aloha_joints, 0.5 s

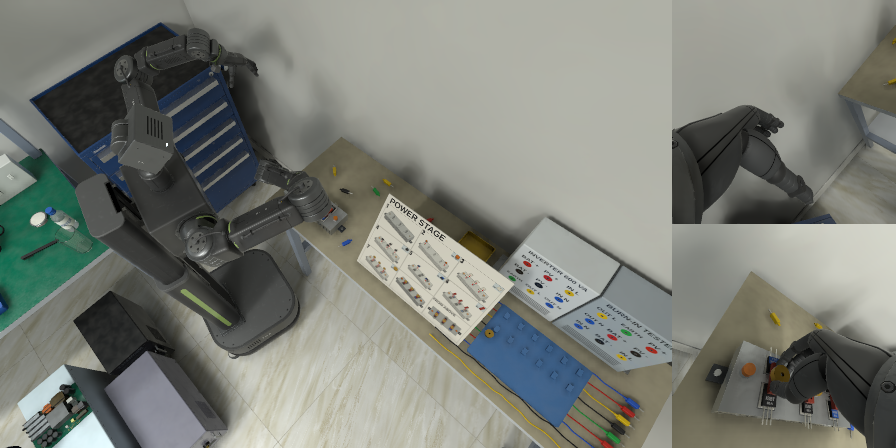R joints 107 19 -120 126 55 -78 123, 430 -28 70, -1 1 -100, 99 -12 -1, 18, tips 12 25 104, 18 56 105, 2 55 106, -11 49 102, -24 51 92. L joints 147 78 -117 119 90 -81 40, 449 331 312, 0 0 -100, -100 0 0, 81, tips 13 10 103, 18 -89 104, 3 -90 105, -11 -90 102, -24 -88 86. Torso joints 675. Base. Camera 183 -783 1211, 21 42 -88, 83 -55 -7
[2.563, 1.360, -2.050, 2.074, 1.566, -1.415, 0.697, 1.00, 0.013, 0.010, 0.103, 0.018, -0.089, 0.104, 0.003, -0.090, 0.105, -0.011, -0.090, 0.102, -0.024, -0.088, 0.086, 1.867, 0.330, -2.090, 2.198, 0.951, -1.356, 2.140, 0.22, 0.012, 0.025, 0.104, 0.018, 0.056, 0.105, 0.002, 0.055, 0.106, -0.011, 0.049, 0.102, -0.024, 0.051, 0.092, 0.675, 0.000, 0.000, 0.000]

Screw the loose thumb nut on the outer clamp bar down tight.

[2.562, 1.356, -2.051, 2.073, 1.566, -1.412, 0.700, 1.00, 0.013, 0.010, 0.103, 0.018, -0.089, 0.104, 0.003, -0.090, 0.105, -0.011, -0.090, 0.102, -0.024, -0.088, 0.086, 2.040, -0.094, -2.267, 1.758, 1.828, -1.450, 2.890, 0.03, 0.015, 0.041, 0.098, 0.017, 0.046, 0.102, 0.003, 0.046, 0.103, -0.011, 0.050, 0.102, -0.023, 0.052, 0.092, 0.675, 0.000, 0.000, 0.000]
